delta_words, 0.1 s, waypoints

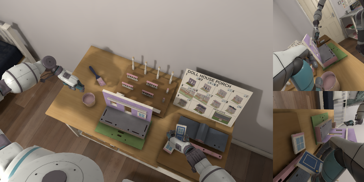R 261 1307 354, 32 65 69, -94 17 28, 55, tips 21 20 153, 33 95 154, 9 95 155. L -381 1266 643, 24 97 -10, -90 26 36, 19, tips 24 -30 133, 26 -86 135, 9 -54 93. Base. Camera 1441, 0 89 45, 100 0 0

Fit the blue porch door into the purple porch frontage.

R left 40 up 10 away 10 tipaway 7 ccw 1 tipright 2 close 15t500512499i499494499m500494499 L right 0 tipaway 0 open 1t500500500i500500500m500500500 B501500500
